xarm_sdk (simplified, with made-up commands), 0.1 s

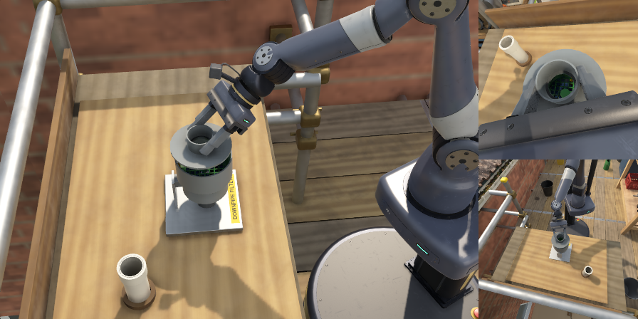R 522 -292 243, 75 -6 -65, -8 -100 0, 58. Base. Camera 854 437 1098, -33 -56 -76, -86 50 0
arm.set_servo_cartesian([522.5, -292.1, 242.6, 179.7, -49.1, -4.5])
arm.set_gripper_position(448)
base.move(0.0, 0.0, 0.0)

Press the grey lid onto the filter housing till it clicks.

arm.set_servo_cartesian([520.3, -290.1, 239.5, 179.9, -49.0, -4.6])
arm.set_gripper_position(380)
base.move(-0.1, 0.0, 0.0)
